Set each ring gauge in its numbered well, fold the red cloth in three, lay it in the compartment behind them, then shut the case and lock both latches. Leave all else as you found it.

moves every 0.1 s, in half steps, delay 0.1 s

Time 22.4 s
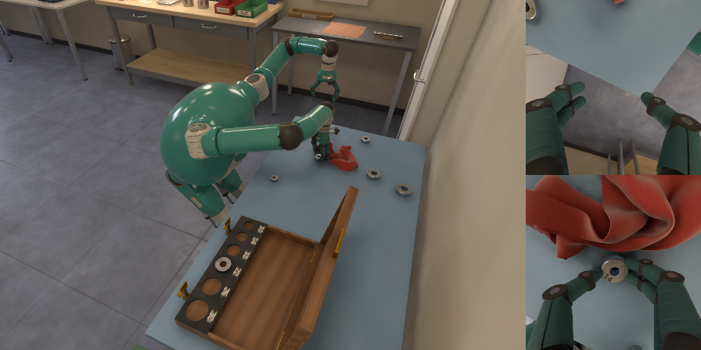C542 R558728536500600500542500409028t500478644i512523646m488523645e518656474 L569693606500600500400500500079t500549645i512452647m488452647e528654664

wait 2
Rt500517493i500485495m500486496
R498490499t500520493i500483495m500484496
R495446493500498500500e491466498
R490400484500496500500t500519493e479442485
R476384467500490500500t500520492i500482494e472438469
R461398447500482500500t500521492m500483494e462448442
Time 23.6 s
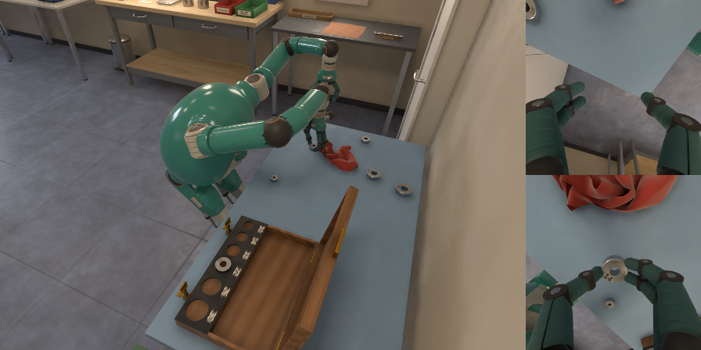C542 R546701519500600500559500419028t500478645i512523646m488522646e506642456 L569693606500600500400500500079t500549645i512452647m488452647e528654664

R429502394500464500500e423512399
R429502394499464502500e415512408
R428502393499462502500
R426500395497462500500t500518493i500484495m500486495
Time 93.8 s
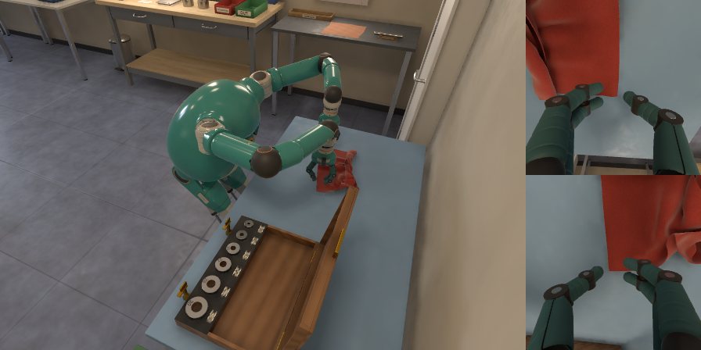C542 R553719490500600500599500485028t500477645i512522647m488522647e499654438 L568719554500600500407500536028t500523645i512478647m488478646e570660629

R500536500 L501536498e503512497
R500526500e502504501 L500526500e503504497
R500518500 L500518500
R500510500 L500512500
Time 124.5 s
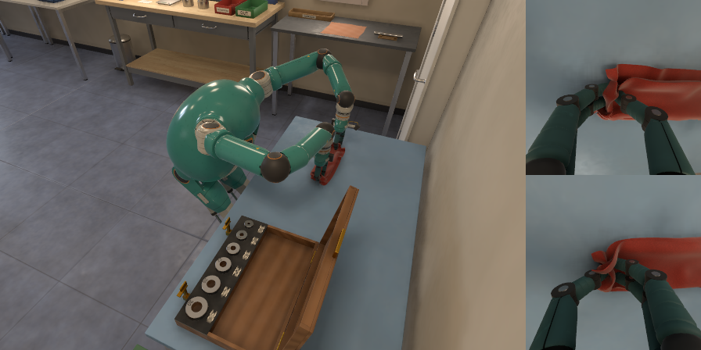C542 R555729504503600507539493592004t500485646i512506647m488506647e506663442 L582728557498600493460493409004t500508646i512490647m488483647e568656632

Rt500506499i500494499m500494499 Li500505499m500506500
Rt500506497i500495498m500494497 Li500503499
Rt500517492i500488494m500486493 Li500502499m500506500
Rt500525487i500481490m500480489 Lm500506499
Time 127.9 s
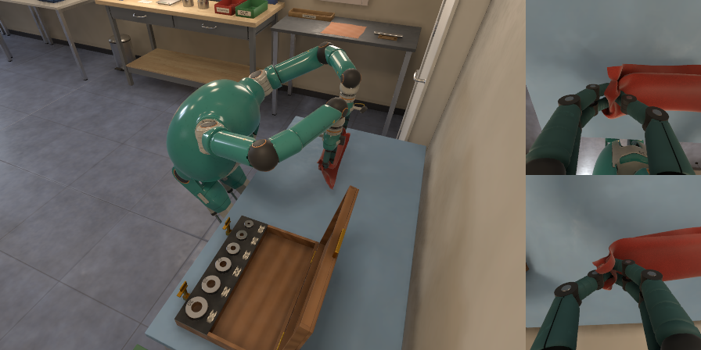C542 R556695484500600500538500592000t500489645i512502646m488502647e497649439 L579695540500600500462500407001t500508646i512491647m488489646e567642613

L499500502
hold
L500500500
hold
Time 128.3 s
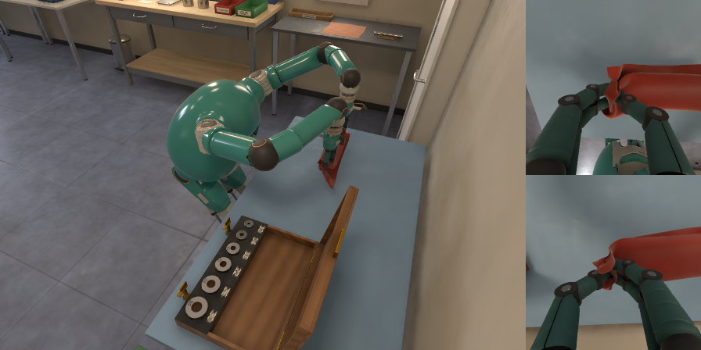C542 R556695484500600500538500592000t500489645i512502646m488502647e498648439 L579695540500600500462500408001t500508646i512491647m488489646e567642613

hold
hold
hold
hold
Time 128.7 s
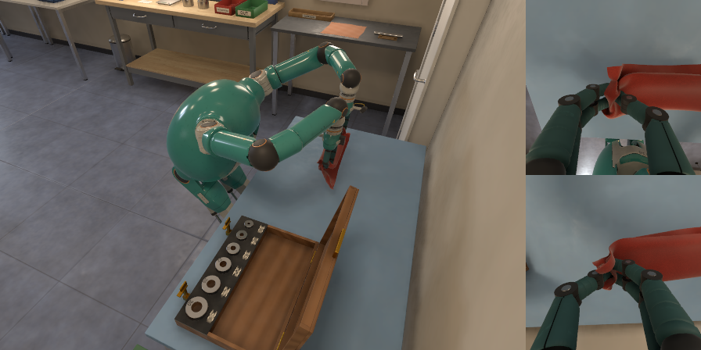C542 R556695484500600500538500592000t500489645i512502646m488502647e498648439 L579695540500600500462500408001t500508646i512491647m488489646e567642613

hold
hold
hold
hold
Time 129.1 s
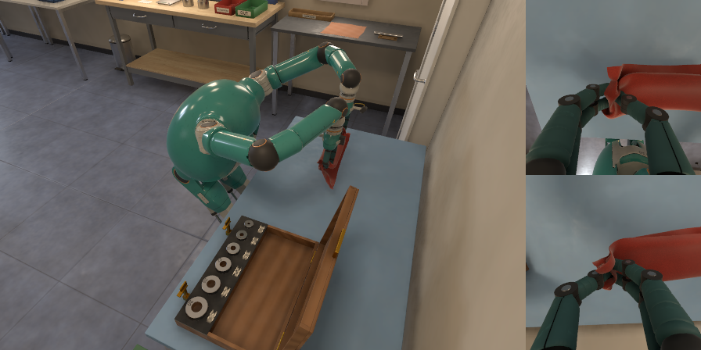C542 R556695484500600500538500592000t500489645i512502646m488502647e498648439 L579695540500600500462500408001t500508646i512491647m488489646e567642613

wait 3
B500498500
B500496500
B499493500
B499491500
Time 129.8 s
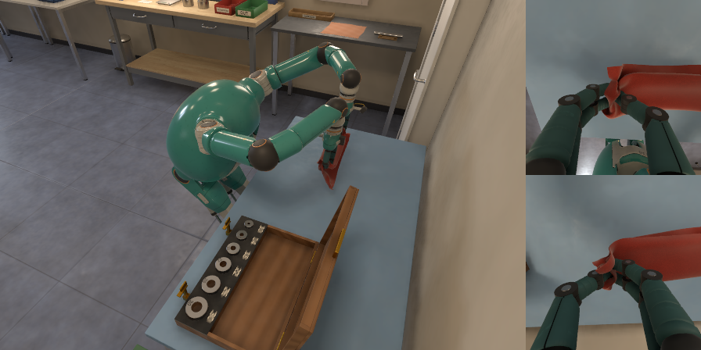C542 R556695484500600500538500592000t500489645i512502646m488502647e497648439 L579695539500600500462500408001t500508646i512491647m488489646e567642612

B499488500
B499486500
B499484500
B499482499
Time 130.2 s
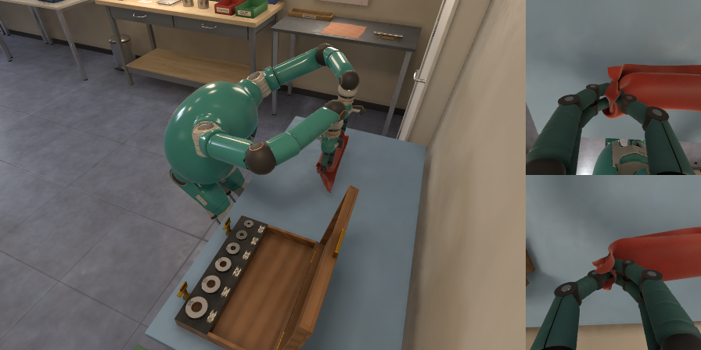C542 R553695479500600500538500592000t500489645i512502646m488502647e495648434 L576695535500600500462500408001t500508646i512491647m488489646e564642608

B499480499
B498478500
B498476500
B498474500
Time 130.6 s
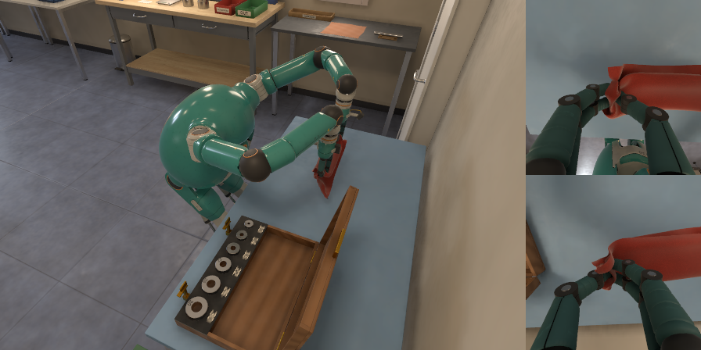C542 R550695471500600500538500592000t500489645i512502646m488502647e491648426 L573695527500600500462500408001t500508646i512491647m488489646e560642600

B498472500
B498470500
B498469499
B498468499
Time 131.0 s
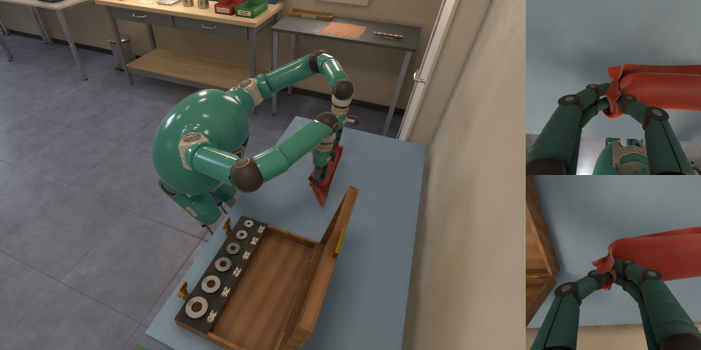C542 R545695462500600500538500592000t500489645i512502646m488502647e485648415 L568695517500600500462500408001t500508646i512491647m488489646e555642589

B498466500
B497465500
B497464499
B497463499
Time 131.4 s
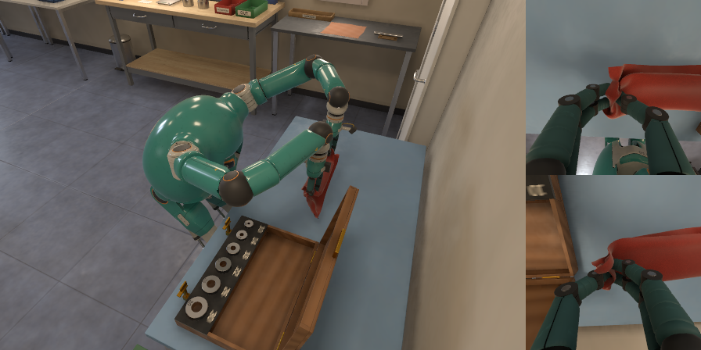C542 R537695447500600500539500592000t500489645i512502646m488502647e479648402 L560695502500600500462500408001t500508646i512491647m488489646e548642576

B498462500
B498461500
B497461500
B497461499
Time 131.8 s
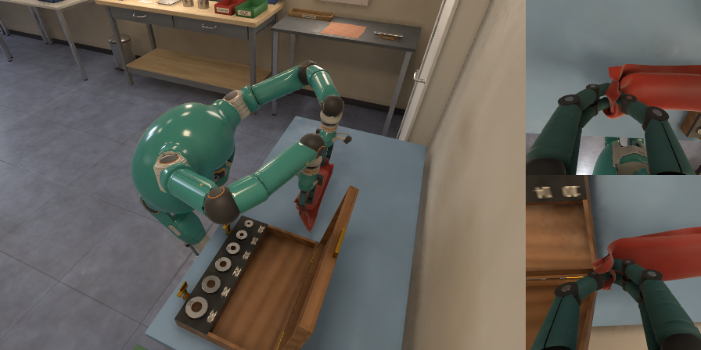C542 R530695432500600500539500592000t500489645i512502646m488502647e471648387 L553695487500600500462500408001t500508646i512491647m488489646e541642560

B497460499
B497460500
B497460500
B497460499
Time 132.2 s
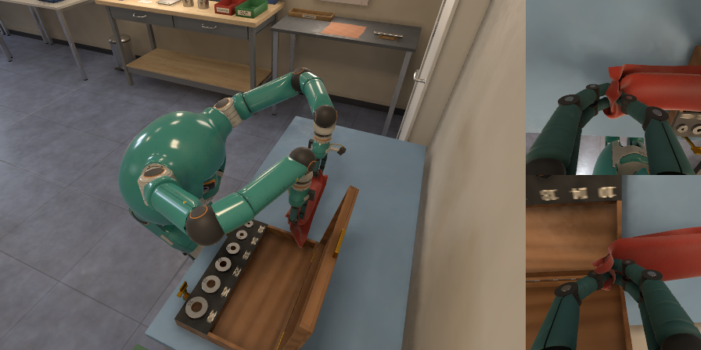C542 R523695418500600500539500592000t500489645i512502646m488502647e463648372 L546695474500600500461500408001t500508646i512491647m488489646e533642545

B497460499
B497461500
B497461500
B498462499
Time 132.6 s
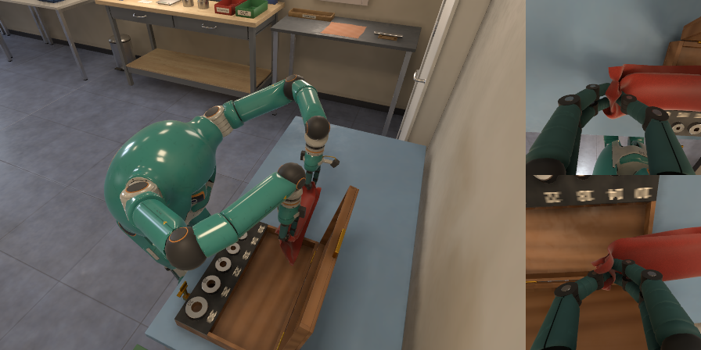C542 R513695400500600500539500592000t500489645i512502646m488502647e455648356 L537695456500600500461500408001t500508646i512491647m488489646e525642529

B498463499
B497464500
B497465500
B498467500
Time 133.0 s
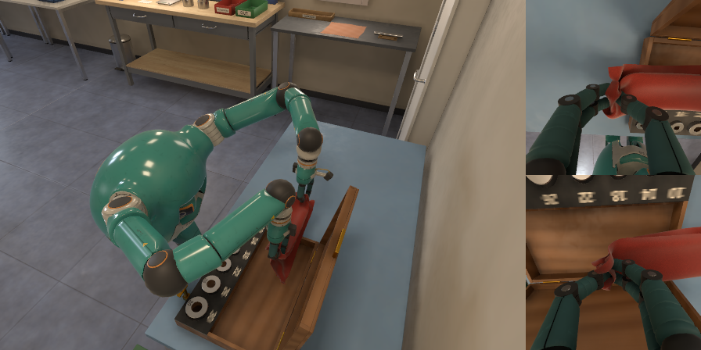C542 R507695387500600500539500592000t500489645i512502646m488502647e447649341 L530695442500600500461500408001t500508646i512491647m488489646e518642514

B498468499
B498469499
B498471500
B498472500
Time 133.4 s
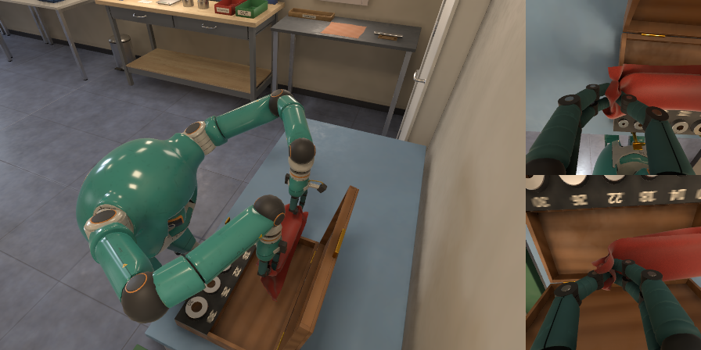C542 R499695373500600500539500592000t500489645i512502646m488502647e440649328 L523695428500600500461500408001t500508646i512491647m488489646e512642501

B498474500
B498476500
B498478500
B498480499
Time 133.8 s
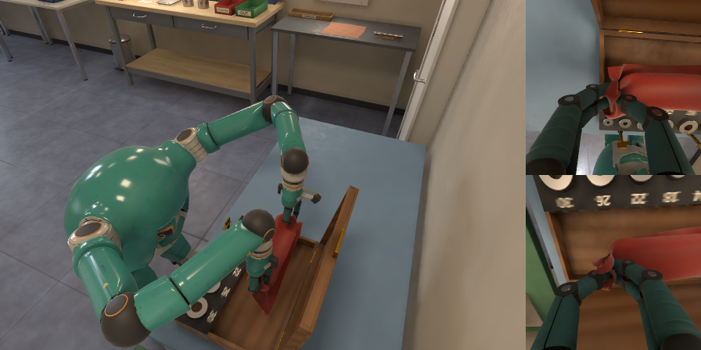C542 R495695364500600500539500592000t500489645i512502646m488502647e435649318 L518695419500600500461500408001t500508646i512491647m488489646e506642491

B499482499
B499485500
B499487500
B499489500
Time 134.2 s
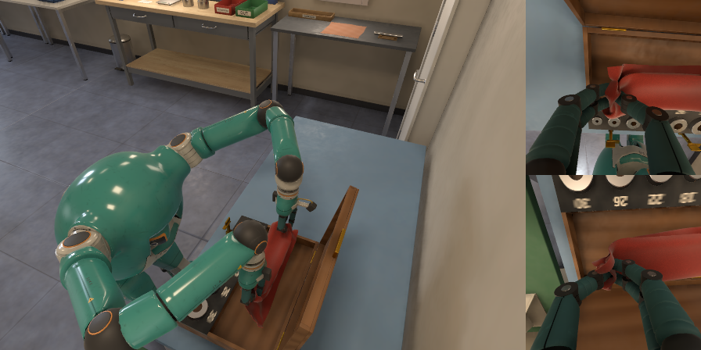C542 R490695355500600500539500592000t500489645i512502646m488502647e431649311 L514695410500600500461500408001t500508646i512491647m488489646e503642484

B500491500
B500493500
B500496500
hold
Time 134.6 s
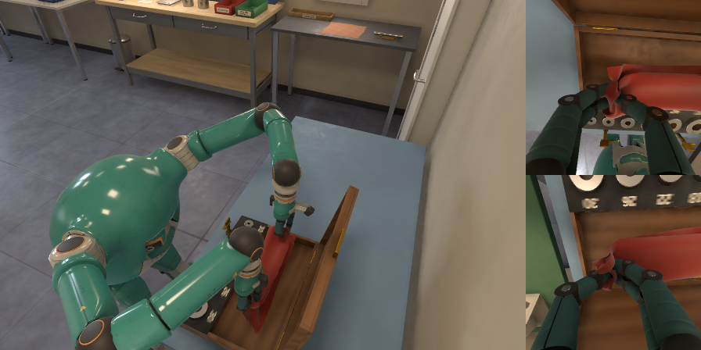C542 R488695352500600500539500592000t500489645i512502646m488502647e430649307 L512695407500600500461500408001t500508646i512491647m488489646e501642480

hold
hold
hold
hold
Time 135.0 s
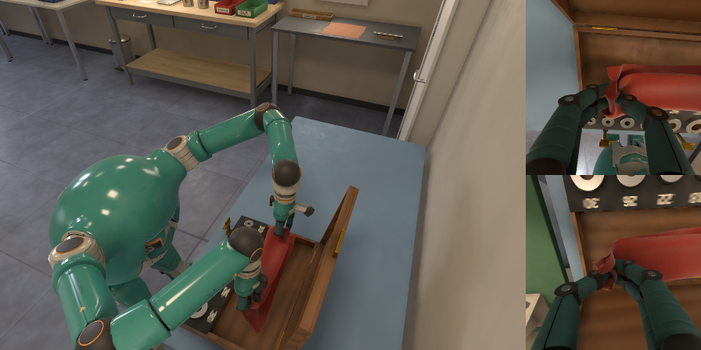C542 R488695352500600500539500592000t500489645i512502646m488502647e429649307 L512695407500600500461500408001t500508646i512491647m488489646e501642480

hold
hold
hold
hold
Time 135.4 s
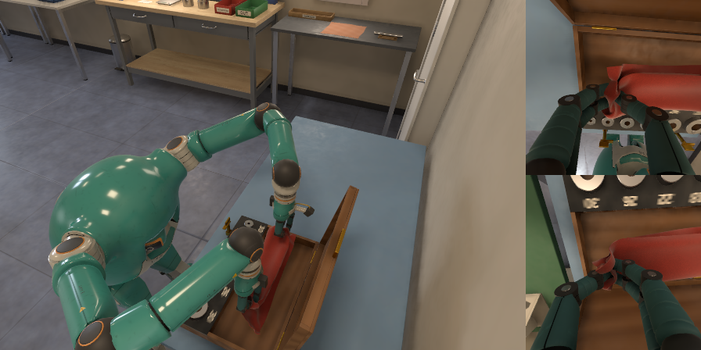C542 R488695351500600500539500592000t500489645i512502646m488502647e429648307 L512695406500600500461500408001t500508646i512491647m488489646e501642480

hold
hold
R505528497 L507528495
R511554493 L514554493
R515568492 L515566492500502500500
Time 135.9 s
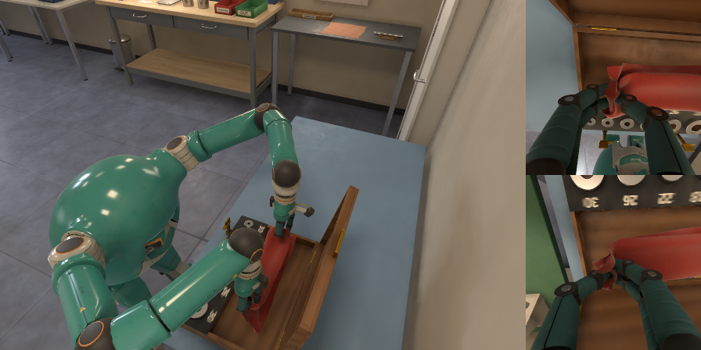C542 R489695351500600500539500592000t500489645i512502646m488502647e430650307 L512695406500600500461500408001t500508646i512491647m488489646e501643479

R514566493500502500500 L512564492
R501564498 L503564497
R492562504e496518492 L492564504
R485558506e495518491 L486558507e506520505
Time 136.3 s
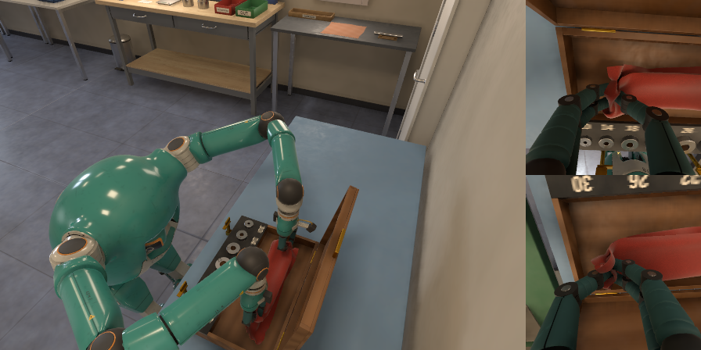C542 R491711350500600500540500592000t500489645i512502646m488502647e431657305 L515711405500600500460500408001t500508646i512491647m488489646e504649478

R486550507e496520492 L486550507e503510505
R492540504 L489538504
R494530501 L493530502
R496516502 L499516502
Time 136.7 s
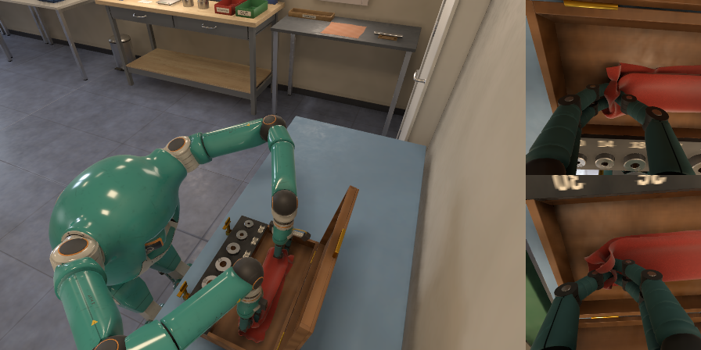C542 R488723351500600500540500592000t500489645i512502646m488502647e431660304 L512722406500600500460500408001t500508646i512491647m488489646e505653479

L499506502
R500500500
hold
hold
hold
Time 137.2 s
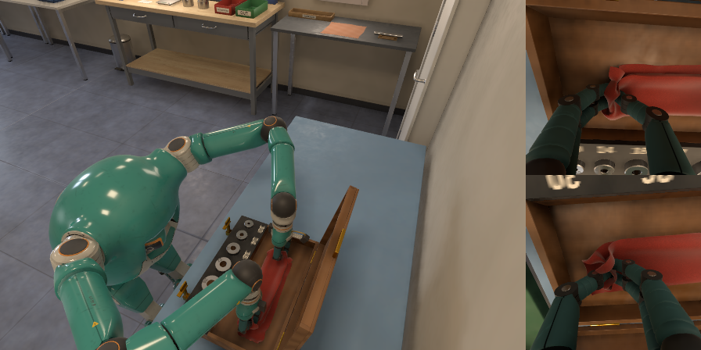C542 R488725351500600500540500592000t500489645i512502646m488502647e430661303 L512724406501600500460500408001t500508646i512491647m488489646e505654479

R500500497t500520489i500486492m500484491 L502500501t500471481i500523487m500522488
R499500494t500505496i500502498m500501497 L503500505t500490492i500507495m500507495
R498500493t500486500i500521500m500520500 L505500507t500512499i500488499m500489500
R498498493t500479501i500524501m500523500 L502498507t500521500i500481500m500483501
R497496495t500477502i500529501m500527501 L502496504t500523501i500479501m500481502
